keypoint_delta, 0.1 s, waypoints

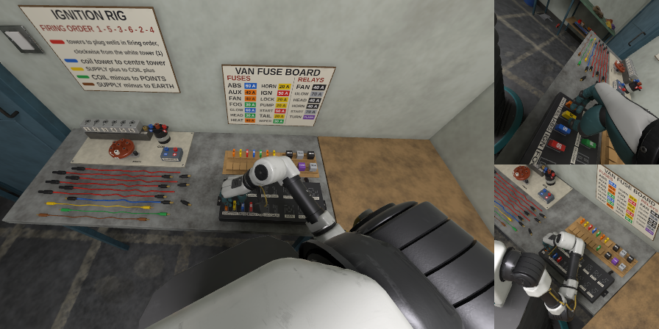R -46 643 284, 0 100 0, -100 0 5, 16, tips 14 31 125, 24 62 125, 7 63 125, -10 41 61, -21 39 56. Base. Head -25 55. Camera 720, 0 82 57, 100 0 0

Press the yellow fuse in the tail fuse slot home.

R512497499495500499503500498t500500500i500500500m500499500r500500502l500500501 B500500500 E499499
